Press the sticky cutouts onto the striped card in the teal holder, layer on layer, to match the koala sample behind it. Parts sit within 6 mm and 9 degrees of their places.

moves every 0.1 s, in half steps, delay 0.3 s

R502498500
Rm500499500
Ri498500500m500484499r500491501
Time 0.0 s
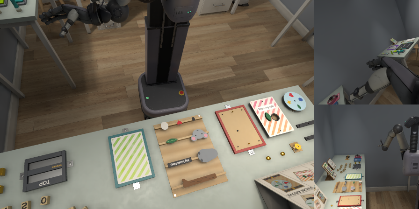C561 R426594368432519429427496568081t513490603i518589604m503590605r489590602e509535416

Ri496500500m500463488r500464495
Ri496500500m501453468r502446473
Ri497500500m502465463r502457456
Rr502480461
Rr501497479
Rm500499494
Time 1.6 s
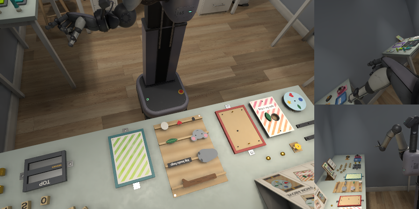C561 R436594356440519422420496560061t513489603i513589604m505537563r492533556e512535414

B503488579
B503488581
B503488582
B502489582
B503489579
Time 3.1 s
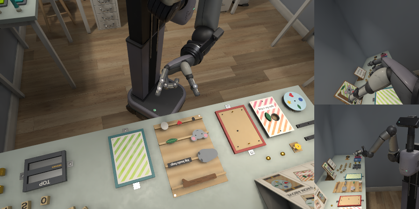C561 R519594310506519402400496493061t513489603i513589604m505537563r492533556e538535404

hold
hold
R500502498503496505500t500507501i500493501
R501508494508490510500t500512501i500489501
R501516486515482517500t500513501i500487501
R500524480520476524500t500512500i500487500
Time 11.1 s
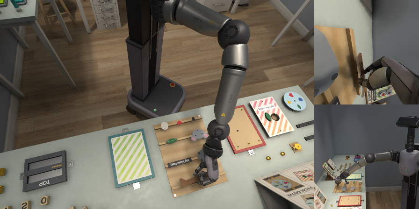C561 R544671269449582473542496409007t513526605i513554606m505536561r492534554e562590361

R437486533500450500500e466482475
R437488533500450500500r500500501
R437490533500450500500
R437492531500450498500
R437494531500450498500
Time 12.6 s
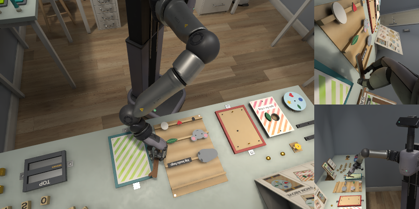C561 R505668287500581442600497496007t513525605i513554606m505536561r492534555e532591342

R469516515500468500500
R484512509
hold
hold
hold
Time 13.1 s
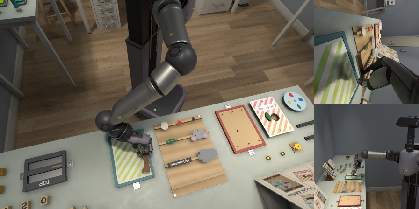C561 R496671291518581445597497526007t513525605i513554606m505536561r492534555e520598339

Ri500499499
hold
hold
R502498500t501502499i500499500
hold
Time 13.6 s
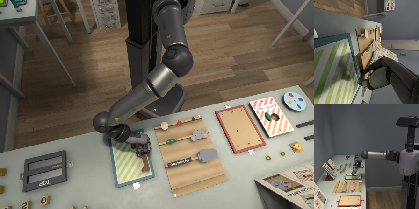C561 R495671291519582445596497528007t513525605i513554605m505536561r492534555e520598339

hold
R502510500500502500500t500502500i500498500
R502522502502506502500r500500499
R500526502
R500522502
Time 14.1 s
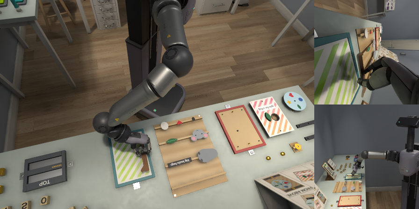C561 R496672291518582445596497527007t513526604i513554605m505536561r492534555e520598339

R500514502500502500500
R502510500t499501500
Rt500501500i500499500
Rt500499500i500501500
Rt501498500i500502500
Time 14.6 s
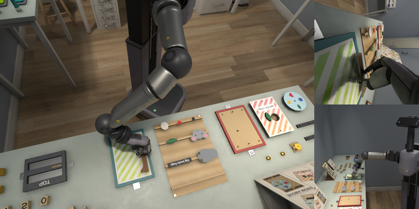C561 R495676291516582445597497525007t513526605i513554606m505536561r492534554e519600339

R500498502t501496500i500504500
Rt500495500i500505500
Ri500503500m500500501r500500501
hold
R502498502
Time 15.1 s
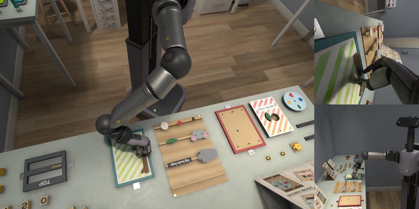C561 R495676291516582445597497525013t513522605i513558606m505536561r492534554e519600339

Rt500500499r500500501
Ri500499500
R502492502499500504500
R498486502496500509500
R488484500495500515500m500500501
R476488496495500517500
R474496495497500514500
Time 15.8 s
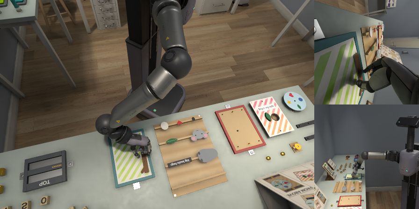C561 R495676291516582445597498525015t513520604i513558606m505536562r492534555e519600339

R480504496
R490510498
R496514501
R500510502
R500508502
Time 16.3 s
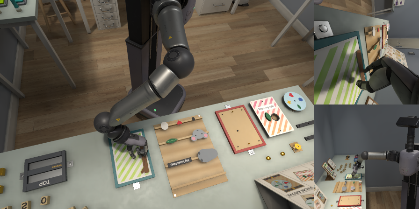C561 R491675290508582443597507525015t513520604i513558606m505536563r492534555e521600339

hold
hold
R500494500500500502500i501501500
R500484500
R504478501504506499500i501501499
R509474504511512494500i500501500
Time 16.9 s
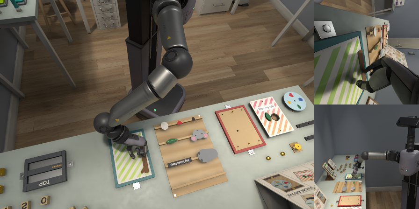C561 R491676290509582443597507525015t513520604i512558606m505536563r492534555e520601339

R517476509519522487500
R521480510524528482500i499500500
R525484511528532481500
R526486511530532479500
R526486511530534479500
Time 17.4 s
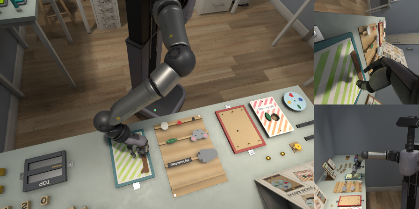C561 R493672291508586449599500515015t513520604i513559605m505536563r492534555e522597340

R526486511528534479500
R526488511528534479500
R525490511528534479500
R525492511530532479500
R525492511530532481500
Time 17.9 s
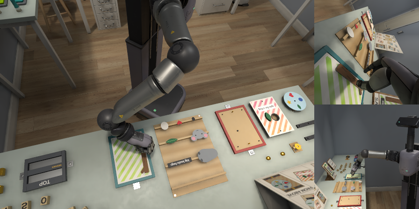C561 R498670293511593466598485489015t513520604i512559605m505536563r492534555e523593340

R526492511530532481500
R526494513528534481500
R524496513528534479500
R524498513528534479500
R522498512530534479500
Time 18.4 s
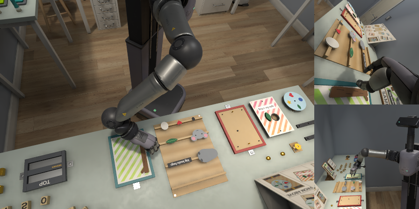C561 R503669296518597483590477463015t513520604i512559605m505536563r492534555e525590341

R524498513530534479500
R524500513530534479500
R524502513528534479500
R525502511528534479500
R522504512528534481500
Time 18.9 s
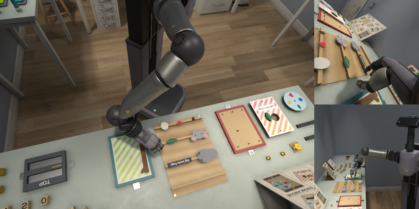C561 R508669298529596496576475440015t513520604i512559605m505536563r492534555e525587341

R524504513530532481500
R524506514530532481500
R524508513530532479500
R524510514528534479500
R522510512528534479500
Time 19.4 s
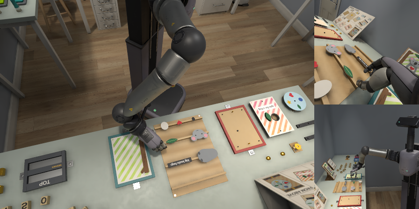C561 R514669301545589508553481417015t513520604i512559605m505536563r492534555e525585342

R520510514528534481500
R516512511523526484500
R511512508516520489500
R505508505510512492500
R504506503
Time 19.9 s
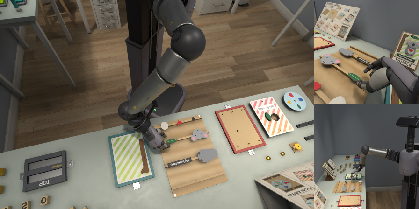C561 R519672304559579513530493405015t513520604i512559605m505536563r492534555e524583342

R502502502502504498500
hold
hold
hold
hold
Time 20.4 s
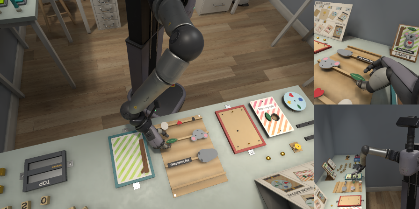C561 R519673304563577513524497403015t513520604i512559605m505536563r492534555e523584342

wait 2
R513508504500500502500
R525518507
R527522507501500504500
R517518505t499503500i500497500
R508512503500500500500t499504500i500496500
Ri500496500
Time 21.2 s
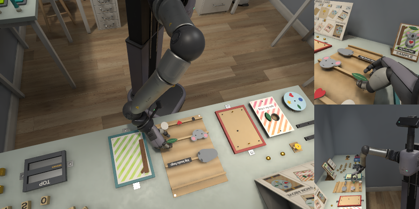C561 R522675305562577513524497403015t513520604i512559605m505536563r492534555e525584342

Rt500503500i500496500
Rt500499500i500499500m500500499
R500498502500500498500t501500500
Ri500499500
hold
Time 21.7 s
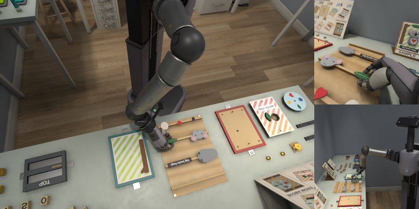C561 R523677305562577513524497403009t512524604i513554605m505536562r492534555e525585342

R500498502500500498500r500500499
Rm500500499
R502494502500500500500t499500500
R502486500
R500476500
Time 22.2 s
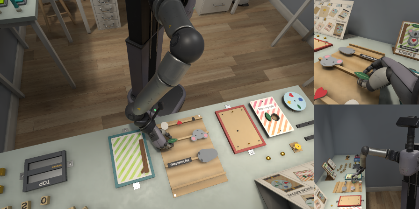C561 R523677305563576513524497403009t513524604i513554605m505536561r492534555e524585342

R489468492t500501500i500499500
R471464479500504500500
R447464456500506500500
R422466435500508500500i500498499
R406472422500510500500
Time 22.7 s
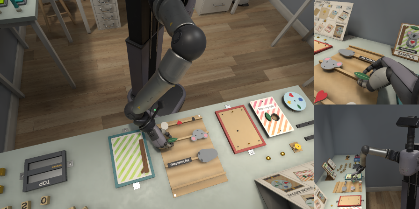C561 R522673304563577513524498403009t512524604i513553605m505536561r492534554e525583342

R401480417500510500500i500499500
R399488417500510500500
R401494419498510500500
R404502422498510502500
R412508427498510502500
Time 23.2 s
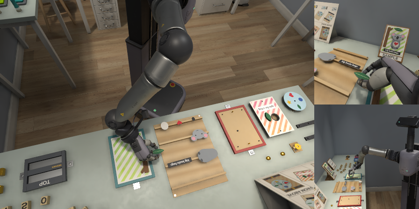C561 R504668288564576510517498402008t512524604i513553605m505536561r492534554e513588340

R429518442500510500500
R451522458500508500500
R472516477
R488508490498504502500
hold
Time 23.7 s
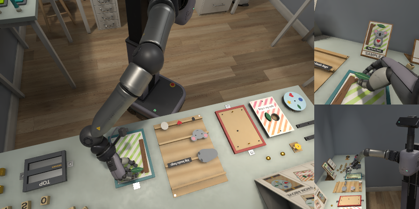C561 R487670274564576506512498401008t512524604i513553606m505536561r492534554e496600341

hold
hold
hold
hold
hold
R503496505
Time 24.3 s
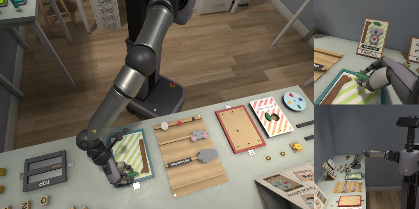C561 R485672272564577504510498401008t512524604i513553606m505536561r492534554e493602342

hold
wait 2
R502508502500502500500
R501520504500504500500
R499524504
R499522504
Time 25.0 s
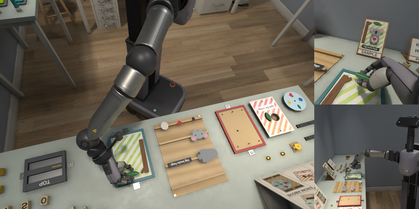C561 R485672272564577504510498401008t512524604i513553606m505536561r492534554e494601341

R500514502
R502508502
hold
Rt500499500i500501500
Rt500497500i500502500
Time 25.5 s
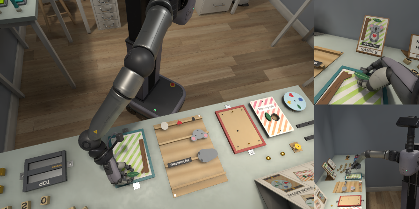C561 R485676272564577503508498400008t512524604i513553606m505536561r492534554e492604342

Rt500496500i500504500
Rt500498500i500505500
Rm500500501r500500501
Ri500502500
Rm500500501
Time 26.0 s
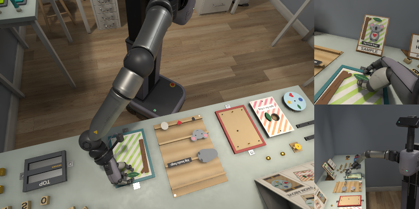C561 R485677273564577503508498400012t512522604i513555606m505536561r492534554e492604342

R502492502504500501500
R501486506508500499500
R501486518514500501500
R501488531518500501500
R499496530
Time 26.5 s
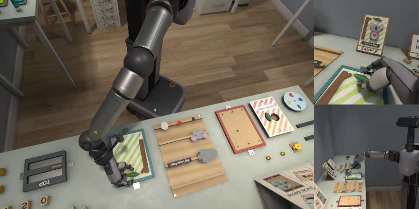C561 R485676273564577505508499400014t512521604i513559606m505536562r492534555e492604342

R500502522
R500510512
R501514506
hold
Ri499500500
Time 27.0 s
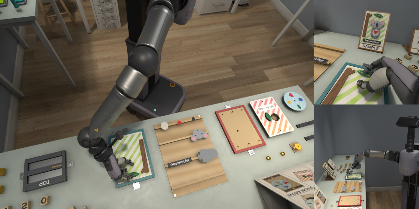C561 R485675277564576511508507401014t512521604i513559606m505536562r492534555e495601341

hold
hold
R501496504
R503484505
R519470506502498500500
R542458506498496502500
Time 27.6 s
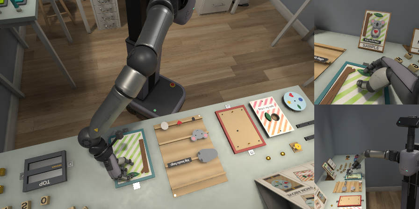C561 R485676277564576510508506401014t512521604i513558605m505536562r492534555e495602341

R579456510494492501500
R609464516491488503500
R631476518491486503500
R639486519491486503500
R637496519492486501500
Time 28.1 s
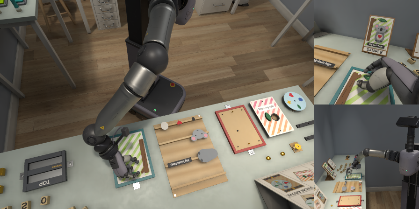C561 R495670279563577511512505401014t512521604i512558605m505536562r492534555e506594339

R627506519492486501500
R599518514492488501500
R569528511494490501500
R537524507
R517514505
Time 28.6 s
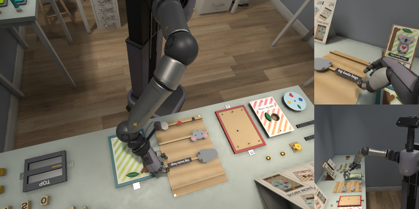C561 R519669282561578512520499402014t512521604i512558605m505536562r492534555e521588341

hold
R502500502
hold
hold
hold
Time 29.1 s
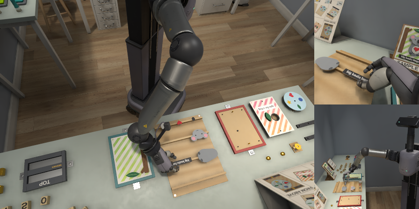C561 R526673283560579513524497403014t512521604i512558605m505536562r492534555e524589341

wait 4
R500498502
hold
hold
R515510505498500502500
R528520505497500504500
R530524505
R518518503t500503500i500495500
R506510503t500504500
Rt500504500i500495500
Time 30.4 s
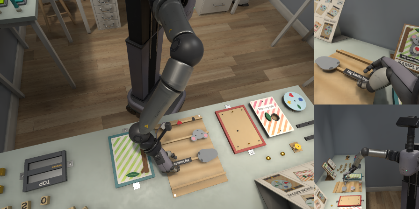C561 R528675283560579512524497403014t512521604i512558605m505536562r492534555e526589341

R500500502500500498500t500502500i500498500
Rt501500500i500498499
Ri500498499m500500499r500500499
R500498502500500498500
Rt500501500
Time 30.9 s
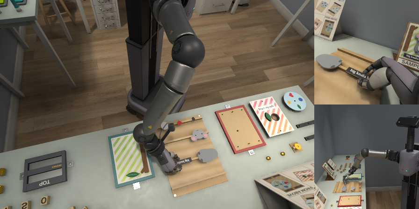C561 R530677283559580512524497403008t513525604i513553606m505536562r492534555e526590341

R500498502500500498500
Ri500499500
R502494502
R502486502
R499476504
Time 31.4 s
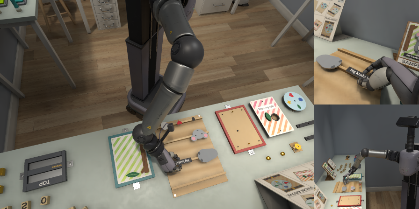C561 R530677283561579512524497403008t513524604i513552605m505536561r492534554e525591341

R486468508
R469466517
R440466530
R413470543
R395474552
